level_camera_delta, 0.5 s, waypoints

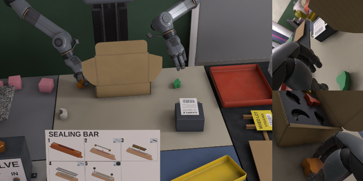R -297 1225 1659, -1 100 0, 73 1 -68, 31, tips 16 23 123, 26 71 125, 6 71 124, -13 41 59. L 172 1131 1646, 23 97 5, -35 4 94, 37, tips 17 -20 124, 26 -73 125, 6 -73 124, -13 -40 67. Base. Camera 1256, -1 61 79, 100 2 0

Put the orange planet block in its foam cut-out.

R500470500500499500486t501513497i499493499m500494498r500501499 L500499501500500500499t500501500i500500500m500500500r500500500 B501500500
